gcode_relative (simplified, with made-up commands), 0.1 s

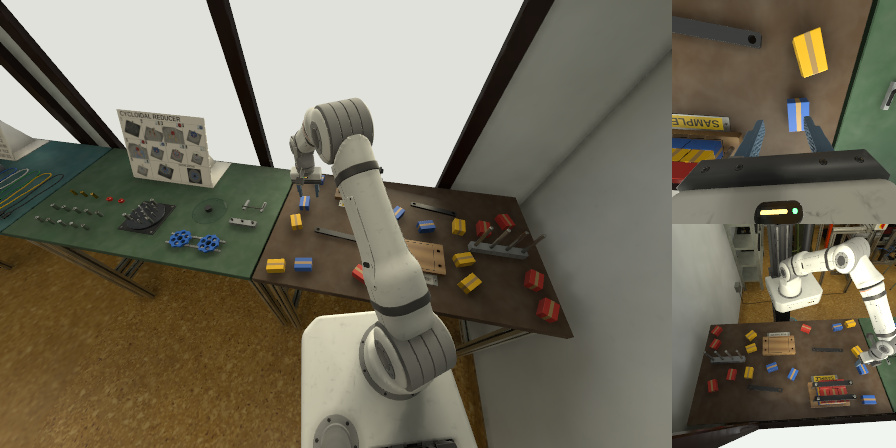R 662 195 89, 0 -1 -100, 11 99 0, 56. Base. Camera -2 144 741, 61 -5 -79, -9 -100 0

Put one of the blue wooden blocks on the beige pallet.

G91 G1 X3.9 Y8.1 Z-6.6 A-0.4 B-0.1 C-0.5 S55.6
